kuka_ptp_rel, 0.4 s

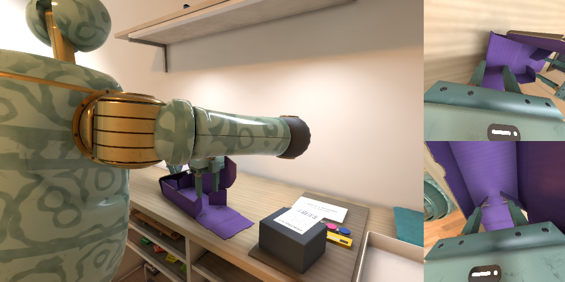R joints 96 33 -91 113 116 -105 37, 456 -107 73, -2 1 -100, 97 -25 -2, 58. L joints 87 43 -80 102 116 -82 67, 515 107 83, -2 -45 -89, -21 -87 44, 38. Torso joints 213. Base. Camera -90 -533 394, 78 58 -21, 59 -80 -1

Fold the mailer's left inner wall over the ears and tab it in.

R: PTP_REL {A1 -0.44, A2 0.12, A3 0.03, A4 -0.11, A5 -0.47, A6 0.27, A7 -0.44}
R: GRIP(58.0)
L: PTP_REL {A1 -0.61, A2 -1.91, A3 -0.06, A4 -1.04, A5 1.24, A6 0.55, A7 -0.20}
SET_base({forward 0.1, left 0.3, turn_left 0.05})
